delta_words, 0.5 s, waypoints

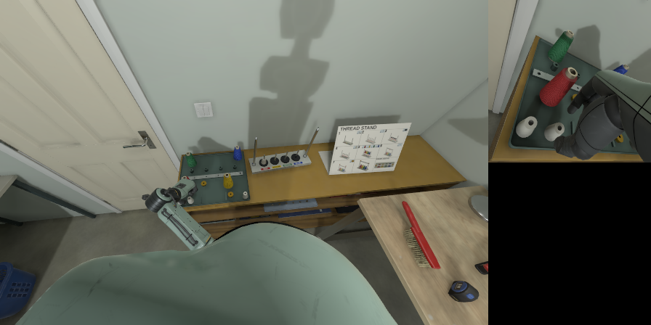R -295 791 365, 0 100 0, 28 0 96, 30, tips 19 22 149, 20 90 150, 8 52 89, -13 49 79. Base. Head 24 54. Camera 865, 0 81 59, 100 0 0

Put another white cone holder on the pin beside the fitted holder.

R right 1 down 17 tipaway 0 close 7t500506500i500494500m500500500r500500499 B500500500 E498500
